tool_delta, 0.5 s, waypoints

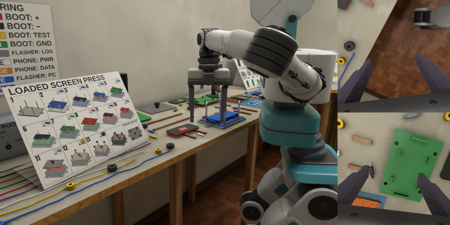R 244 287 1489, 0 100 -1, -78 1 63, 99. L 126 262 808, 0 100 0, 99 0 -12, 89. Base. Camera 390, 0 28 96, 100 1 0

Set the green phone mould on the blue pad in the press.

R456541534499499514500 L500500500500500500500 B500500500
